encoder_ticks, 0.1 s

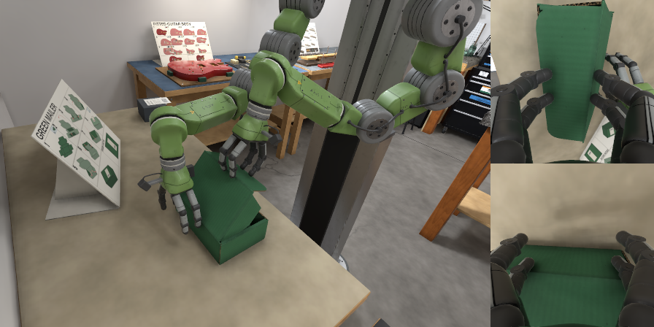R joints -12 30 14 46 153 108 -112, 605 -53 65, 0 14 -99, -1 -99 -14, 111, tips 19 -63 147, 18 63 147, -18 63 147, -18 -63 147. L joints -33 -23 63 77 38 -129 -104, 456 3 194, 29 0 -96, 96 -1 29, 51, tips 18 34 146, 18 -33 146, -18 -33 146, -18 33 146. Torso joints 800. Base. Camera 856 446 611, -57 -60 -56, -76 64 9
1913,2390,2212,2577,3791,3278,774,111,19,-63,147,18,63,147,-18,63,147,-18,-63,147,1676,1791,2766,2923,2475,575,860,51,18,34,146,18,-33,146,-18,-33,146,-18,33,146,800,0,0,2048

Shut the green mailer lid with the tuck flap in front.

1914,2394,2209,2573,3792,3275,775,111,19,-63,147,18,63,147,-18,63,147,-18,-63,147,1626,1724,2683,3050,2318,730,810,50,18,33,146,18,-33,146,-18,-33,146,-18,34,146,800,0,0,2048
